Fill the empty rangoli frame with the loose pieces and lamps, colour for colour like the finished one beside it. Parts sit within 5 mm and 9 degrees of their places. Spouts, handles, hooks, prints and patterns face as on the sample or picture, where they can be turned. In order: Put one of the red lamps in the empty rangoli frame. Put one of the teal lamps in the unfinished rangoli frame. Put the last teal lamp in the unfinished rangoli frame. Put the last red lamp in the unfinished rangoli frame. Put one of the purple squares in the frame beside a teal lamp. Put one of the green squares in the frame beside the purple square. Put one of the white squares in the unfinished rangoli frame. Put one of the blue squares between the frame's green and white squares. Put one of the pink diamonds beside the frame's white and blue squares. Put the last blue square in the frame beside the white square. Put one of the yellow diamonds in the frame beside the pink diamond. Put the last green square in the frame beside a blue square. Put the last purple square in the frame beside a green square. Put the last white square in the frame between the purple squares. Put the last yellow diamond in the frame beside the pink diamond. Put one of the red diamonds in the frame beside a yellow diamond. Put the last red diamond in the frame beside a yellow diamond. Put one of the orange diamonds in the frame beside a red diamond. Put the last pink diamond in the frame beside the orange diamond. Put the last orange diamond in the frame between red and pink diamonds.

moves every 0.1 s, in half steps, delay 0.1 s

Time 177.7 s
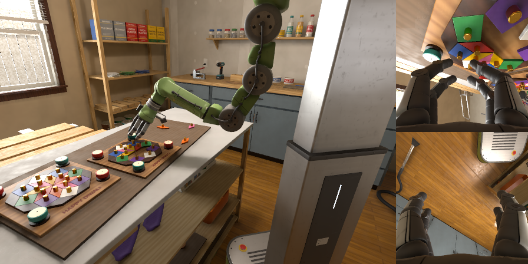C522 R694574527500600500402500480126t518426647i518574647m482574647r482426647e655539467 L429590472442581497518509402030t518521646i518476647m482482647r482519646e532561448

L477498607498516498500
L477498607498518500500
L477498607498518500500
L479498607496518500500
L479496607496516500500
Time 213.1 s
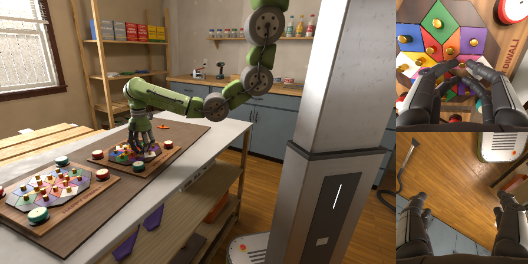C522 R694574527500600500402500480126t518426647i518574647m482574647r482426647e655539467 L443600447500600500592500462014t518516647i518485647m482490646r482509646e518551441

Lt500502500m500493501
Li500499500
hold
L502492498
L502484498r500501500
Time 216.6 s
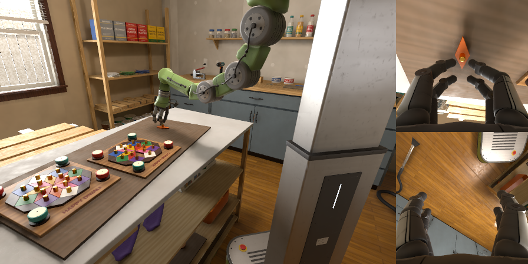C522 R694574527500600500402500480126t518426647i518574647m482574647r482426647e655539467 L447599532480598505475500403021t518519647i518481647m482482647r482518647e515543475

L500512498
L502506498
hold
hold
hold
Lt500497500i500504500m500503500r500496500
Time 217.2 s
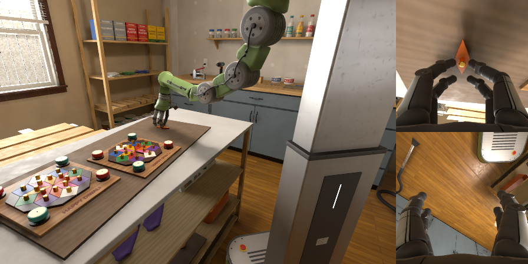C522 R694574527500600500402500480126t518426647i518574647m482574647r482426647e655539467 L447601532480598505475500403021t518519647i518481647m482482647r482518647e515544475

Lt500495500i500506500m500505500r500494500
Lt500495500i500506500m500505500
Lt500495500i500506500m500505500r500494500
Lt500495500i500506500m500505500r500494500
Lt500499500i500501499m500505500r500494500
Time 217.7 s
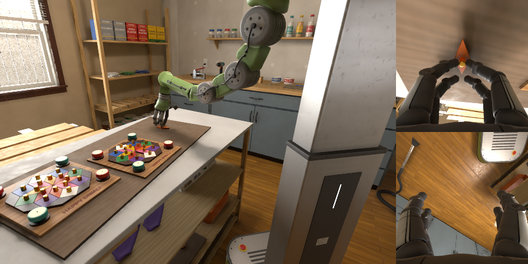C522 R694574527500600500402500480126t518426647i518574647m482574647r482426647e655539467 L447601532480598505475500403010t518513647i518487648m482488647r482511647e515544475

Li500501499m500505500r500494500
Lt500500499m500505500
Lt500496499i500505499m500502499r500497499
Lt500492497i500510496m500507496r500493496
Lt500489496i500515494m500511494r500488493
Li500516493m500512494r500487493
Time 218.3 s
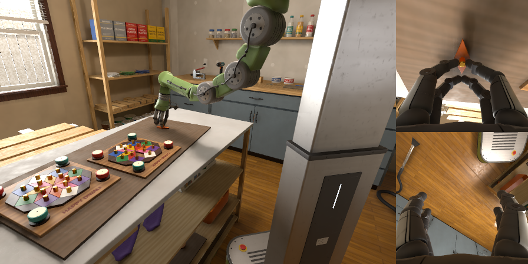C522 R694574527500600500402500480126t518426647i518574647m482574647r482426647e655539467 L447601532480598505475500403008t518512647i518488647m482493646r482505646e515544475

Lt500490496
L502488498
L502478498
L500462494
L499450484500502500500
L496452462500508500500
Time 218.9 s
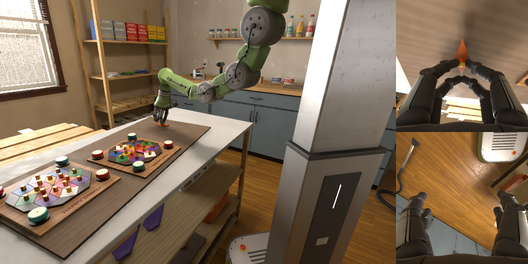C522 R694574528500600500402500480126t518426647i518574647m482574647r482426647e655539467 L447594530480598505474500403008t518512647i518488647m482493646r482505646e515543474

L495464436500512500500
L492478412500516498500
L489492394500518498500
L487498386498520500500
L489500384498522500500
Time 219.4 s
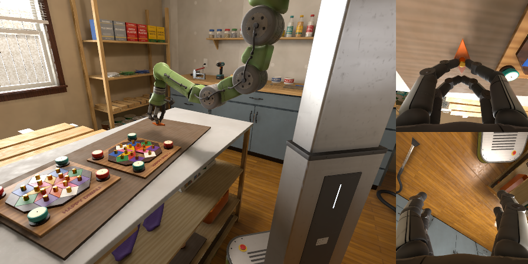C522 R694574527500600500402500480126t518426647i518574647m482574647r482426647e655539467 L445589507481598509460500408008t518512647i518488647m482493646r482505646e519547461

L489500384498522500500
L489500384500520500500
L489498384500520500500
L489500384498522500500
L489500384498522500500
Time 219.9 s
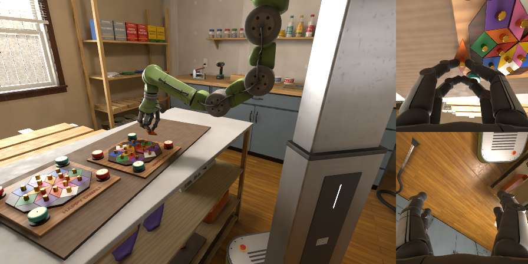C522 R694574527500600500402500480126t518426647i518574647m482574647r482426647e655539467 L441589477483598513442501418008t518512647i518488647m482493646r482505646e523549448

L489500386498520500500
L489500390498520500500
L491500400498518500500
L494504420498514500500
L496510446500510500500
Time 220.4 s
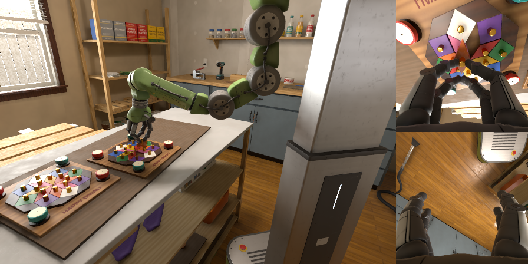C522 R694574527500600500402500480126t518426647i518574647m482574647r482426647e655539467 L439590450485598515429500429008t518512647i518488647m482493646r482505646e522548439

L497520472500506500500
L499526488
L502524498
L502514500
L502506500
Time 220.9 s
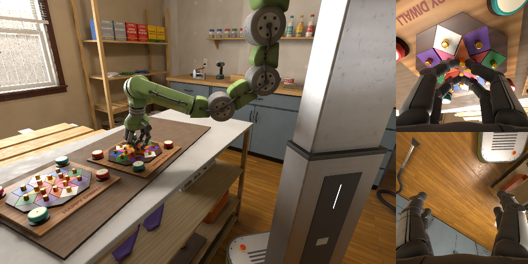C522 R694574527500600500402500480126t518426647i518574647m482574647r482426647e655539467 L438595446486598516427500431008t518512647i518488647m482493646r482505646e522550438

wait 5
L502498500
hold
hold
hold
L500500500
L500502500500502500500
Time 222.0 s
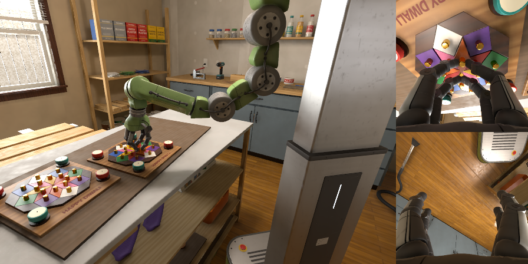C522 R694574527500600500402500480126t518426647i518574647m482574647r482426647e655539467 L438596446486598515427500431008t518512647i518488647m482493646r482505646e522550438

L502506500
L502508498
L502508498
L502508500
L502508500
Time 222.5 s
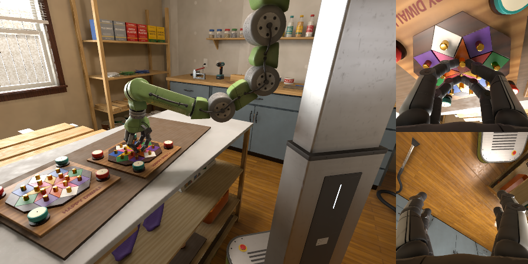C522 R694574527500600500402500480126t518426647i518574647m482574647r482426647e655539467 L438598446486598516427500432007t518512647i518488647m482493646r482505646e523551438

L500506500
hold
hold
hold
Lt500492497i500511496m500509496r500491496
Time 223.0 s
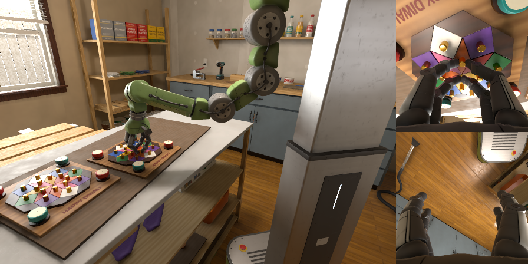C522 R694574527500600500402500480126t518426647i518574647m482574647r482426647e655539467 L438599446486598515427500432007t518512647i518488647m482493646r482505646e523551438

Lt500497499i500504499m500503499r500497499
Lt500501500i500499500m500499500r500501500
Lt500501500m500499500r500501500
Lt500502500i500499500m500498500r500502500
Lt500502500i500498500m500498500r500502500
Lt500506500i500495500m500493500r500507500
L502498498i500494499m500491500r500511500
